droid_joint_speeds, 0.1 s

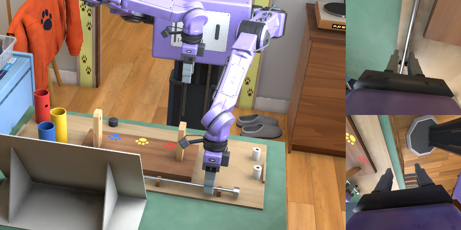R joints 122 26 81 125 -35 -94 34, 307 -16 191, -1 0 -100, -100 3 1, 60. L joints 108 -15 1 45 17 -60 118, 687 100 33, 19 -1 -98, -98 4 -19, 27. Torso joints 768. Base. Camera 1998 94 1066, -85 -7 -52, -13 99 7

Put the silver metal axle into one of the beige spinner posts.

[-0.01, 0.00, -0.01, -0.02, 0.00, 0.00, -0.02, 0.36, -0.05, 0.00, 0.00, -0.07, 0.00, -0.04, 0.01, 0.94, 0.000, 0.000, 0.000, 0.00]
